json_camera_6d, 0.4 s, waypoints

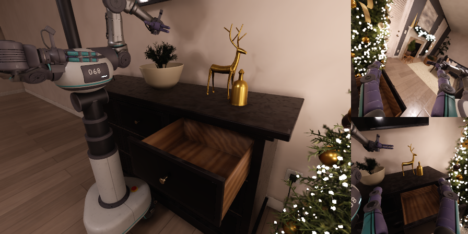R -248 -177 501, 79 -22 58, 62 33 -71, 83, tips 0 -50 96, 8 49 97, -8 49 97. L -77 -384 736, 11 46 -88, -95 -21 -23, 83, tips 0 50 96, 8 -49 97, -8 -49 97. Camera 1120, -4 -91 -40
{"right": {"position": [-0.248, -0.177, 0.501], "rotation": [0.038, -0.918, -0.394, 0.616, 0.332, -0.714], "gripper": 0.083, "thumb": [0.000, -0.050, 0.096], "index": [0.008, 0.049, 0.097], "middle": [-0.008, 0.049, 0.097]}, "left": {"position": [-0.077, -0.384, 0.736], "rotation": [0.297, -0.863, -0.409, -0.948, -0.215, -0.234], "gripper": 0.083, "thumb": [0.000, 0.050, 0.096], "index": [0.008, -0.049, 0.097], "middle": [-0.008, -0.049, 0.097]}}

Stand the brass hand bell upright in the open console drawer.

{"right": {"position": [-0.246, -0.136, 0.520], "rotation": [0.039, -0.918, -0.395, 0.616, 0.333, -0.714], "gripper": 0.083, "thumb": [0.000, -0.050, 0.096], "index": [0.008, 0.049, 0.097], "middle": [-0.008, 0.049, 0.097]}, "left": {"position": [-0.075, -0.344, 0.753], "rotation": [0.298, -0.863, -0.409, -0.948, -0.216, -0.234], "gripper": 0.083, "thumb": [0.000, 0.050, 0.096], "index": [0.008, -0.049, 0.097], "middle": [-0.008, -0.049, 0.097]}}
